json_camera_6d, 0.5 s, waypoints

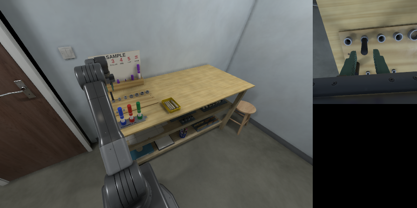R -379 -118 926, 0 76 65, 90 -28 33, 33. Base. Camera 1471, 0 -76 -65
{"arm": {"position": [-0.379, -0.118, 0.926], "rotation": [-0.437, -0.586, 0.682, 0.899, -0.284, 0.333], "gripper": 0.033}, "base": [0.000, 0.000, 0.000]}

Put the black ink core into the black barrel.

{"arm": {"position": [-0.380, -0.098, 0.942], "rotation": [-0.437, -0.586, 0.682, 0.899, -0.284, 0.332], "gripper": 0.033}, "base": [0.000, 0.000, 0.000]}
